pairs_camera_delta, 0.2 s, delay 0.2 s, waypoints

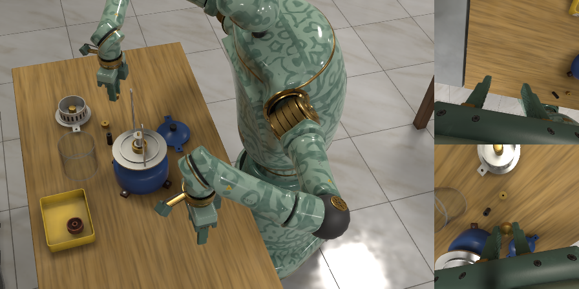R -302 -150 1711, -5 65 76, 22 -73 65, 22. L -43 184 1287, -5 65 76, -31 -73 61, 55. Base. Camera 1361, 5 -66 -75

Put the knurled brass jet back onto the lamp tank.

R: position x=+2 y=+5 z=-71 rotation rx=+0.7 ry=-11.4 rz=-13.3 grip=-21 | L: position x=+0 y=+0 z=+0 rotation rx=+0.0 ry=+0.1 rz=+0.1 | base forward=+0 left=+0 turn_left=+0.0
